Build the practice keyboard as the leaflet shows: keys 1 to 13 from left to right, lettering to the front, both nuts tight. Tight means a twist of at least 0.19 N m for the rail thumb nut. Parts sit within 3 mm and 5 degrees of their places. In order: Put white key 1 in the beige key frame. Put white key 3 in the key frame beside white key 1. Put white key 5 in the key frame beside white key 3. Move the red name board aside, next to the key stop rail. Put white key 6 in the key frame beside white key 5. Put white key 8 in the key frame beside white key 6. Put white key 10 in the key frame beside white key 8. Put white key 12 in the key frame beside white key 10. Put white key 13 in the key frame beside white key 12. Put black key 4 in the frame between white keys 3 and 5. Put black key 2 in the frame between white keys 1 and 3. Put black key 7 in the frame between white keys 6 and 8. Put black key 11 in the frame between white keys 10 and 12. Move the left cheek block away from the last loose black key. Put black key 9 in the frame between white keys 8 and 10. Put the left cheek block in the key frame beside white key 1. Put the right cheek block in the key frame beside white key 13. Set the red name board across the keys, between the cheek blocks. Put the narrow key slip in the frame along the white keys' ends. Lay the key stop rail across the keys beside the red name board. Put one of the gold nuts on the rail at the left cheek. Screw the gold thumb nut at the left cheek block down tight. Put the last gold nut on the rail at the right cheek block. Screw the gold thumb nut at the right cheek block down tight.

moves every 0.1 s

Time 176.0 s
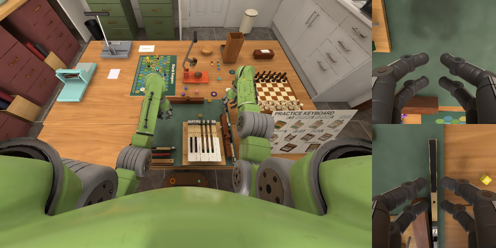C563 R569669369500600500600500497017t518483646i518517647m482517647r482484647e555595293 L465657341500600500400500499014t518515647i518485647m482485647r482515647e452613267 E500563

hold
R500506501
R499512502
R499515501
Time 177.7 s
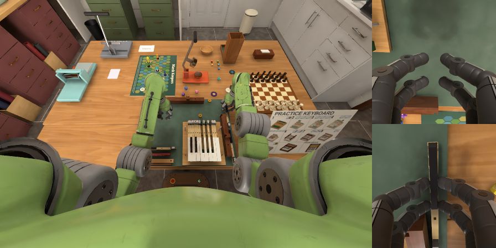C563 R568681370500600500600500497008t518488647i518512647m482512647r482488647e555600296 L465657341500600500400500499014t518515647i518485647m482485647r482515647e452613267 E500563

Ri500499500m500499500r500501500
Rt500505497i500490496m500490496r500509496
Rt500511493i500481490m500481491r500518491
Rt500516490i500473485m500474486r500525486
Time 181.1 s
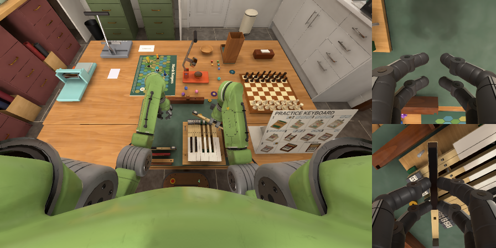C563 R538653329499600504450503413004t518490646i518510646m482510646r482490646e545610251 L465656341500600500400500499014t518515647i518485647m482485647r482515647e452612267 E500563

R482500476500534501500
R482500476500534502500
R483500476500533502500
R484500477499534501500
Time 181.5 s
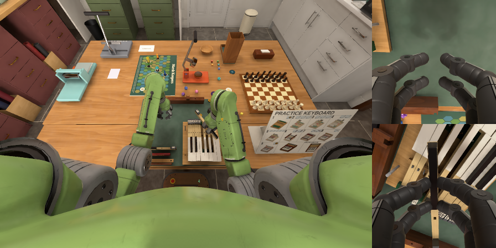C563 R530653318500600505412502452004t518490646i518510646m482510646r482490646e546614243 L465656341500600500400500499014t518515647i518485647m482485647r482515647e452612268 E500563

R485500479499533501500
R487501483500531501500
R490504487500526501500
R491513488500516501500
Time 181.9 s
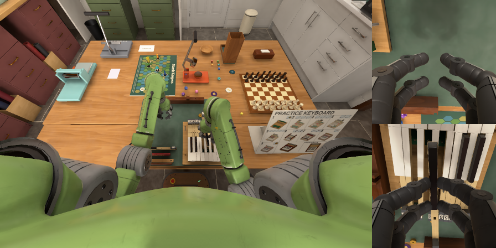C563 R524654311501600505400501495004t518490646i518510646m482510646r482490646e548618240 L465656341500600500400500499014t518515647i518485647m482485647r482515647e452612268 E500563

R492522489
R495523492
R498518496
R500510499
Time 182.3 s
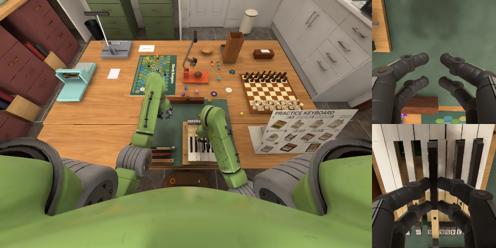C563 R522663308501600504400501500004t518490646i518510646m482510646r482490646e549624237 L465656341500600500400500499014t518515647i518485647m482485647r482515647e452612268 E500563

hold
hold
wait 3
R501499499
hold
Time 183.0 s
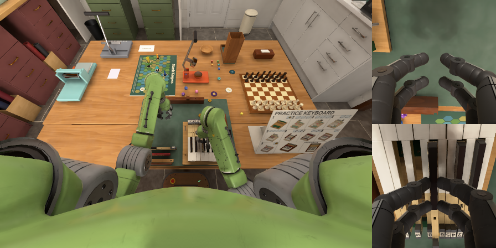C563 R522663308501600504400501500004t518490646i518510646m482510646r482490646e549625237 L465656341500600500400500499014t518515647i518485647m482485647r482515647e452612268 E500563

hold
hold
R500501499
R499503499502500501500
R499504499
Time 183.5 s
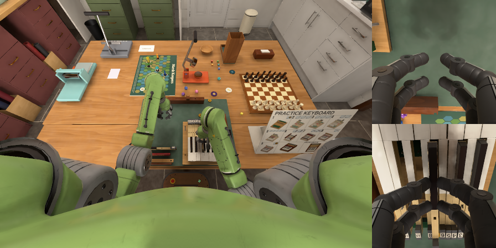C563 R522664308500600505400500500004t518490646i518510646m482510646r482490646e549625236 L465656341500600500400500499014t518515647i518485647m482485647r482515647e452612268 E500563

R499505499502500501500
R500505500
R500505499t500515493m500476487
R500505499
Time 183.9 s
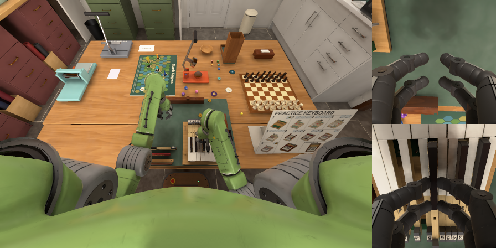C563 R522667308499600506400499500004t518490646i518510646m482510646r482490646e549627235 L465656341500600500400500499014t518515647i518485647m482485647r482515647e452612268 E500563

R500505499
R500504499
R500504499
R500504500499500500500
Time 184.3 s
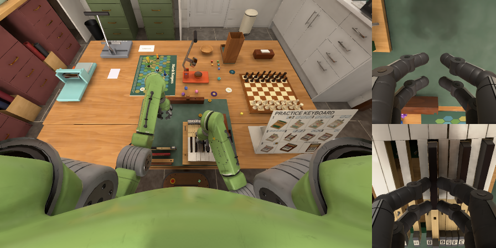C563 R522669308499600506400499500004t518490646i518510646m482510646r482490646e549628235 L465656341500600500400500499014t518515647i518485647m482485647r482515647e452612268 E500563

R500505500
R500505500498500500500
R500504500
R500503500499501500500
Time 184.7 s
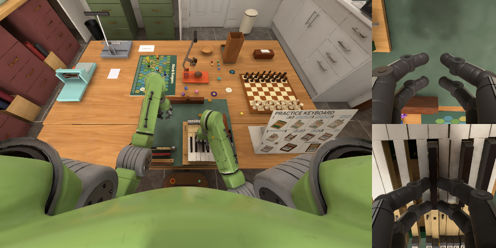C563 R522671308499600503400499500004t518490646i518510646m482510646r482490646e549628236 L465656341500600500400500499014t518515647i518485647m482485647r482515647e452612268 E500563

R500502499
R500501499500500500500
hold
hold
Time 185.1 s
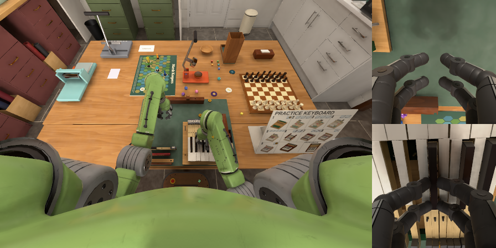C563 R522672308499600502400499500004t518490646i518510646m482510646r482490646e549629237 L465656341500600500400500499014t518515647i518485647m482485647r482515647e452612268 E500563

R500499499500500500500t500511495i500482492m500481491r500518492
Rt500504499i500494498m500493498r500506498
Rt500499500i500501500m500501500r500499500
Rt500499500i500501500m500501500
Rt500498499i500502499m500502499r500499499
